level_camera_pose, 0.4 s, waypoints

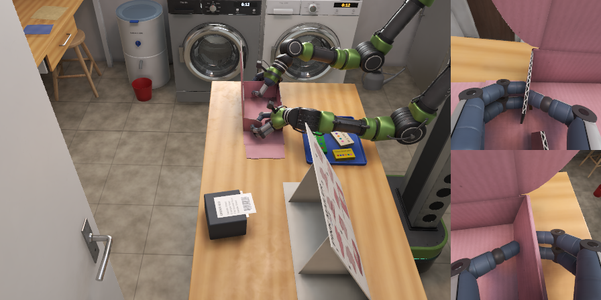R 107 997 1390, -66 75 7, 5 -5 100, 16, tips 0 -16 127, 12 17 129, -12 18 128. L 97 1003 1166, -86 51 8, 8 -2 100, 0, tips 0 7 128, 12 -7 130, -12 -8 130. Base. Camera 1025, 0 69 72, 100 0 0
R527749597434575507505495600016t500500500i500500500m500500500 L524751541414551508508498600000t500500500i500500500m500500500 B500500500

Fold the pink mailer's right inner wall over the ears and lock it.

R527750598433574508506494600000t500509496i500490496m500494498 L526754541410543508509500600000t500487491i500510493m500511494
